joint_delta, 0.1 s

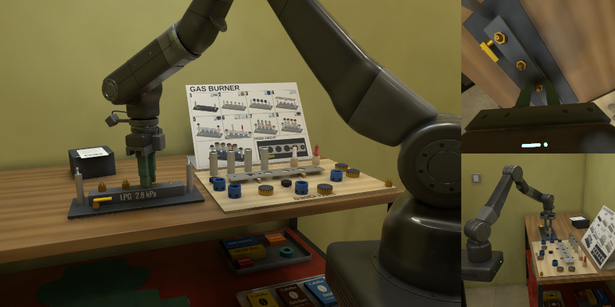R joints -60 53 65 0 62 -15, 424 493 57, 0 0 -100, 97 -26 0, 27. Torso joints 435. Base. Camera -409 337 325, 97 -6 -24, -6 -100 -1

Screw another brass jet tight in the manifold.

R500501499500501235500 B500500500
